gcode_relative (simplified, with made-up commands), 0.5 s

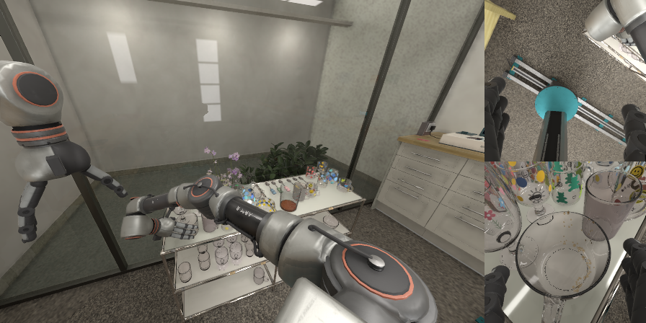R 707 -307 752, 12 -76 -64, -99 -15 0, 126, tips 0 -75 145, 23 72 147, 0 73 147, -23 73 147. L 557 -43 1118, 0 0 -100, 0 -100 0, 126, tips 0 76 145, 23 -74 147, 0 -74 147, -23 -74 147. Base. Camera 111 -69 1356, 60 -68 -42, -75 -66 0

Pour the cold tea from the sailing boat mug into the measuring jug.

T1 G91 G1 X-11.5 Y72.2 Z62.3
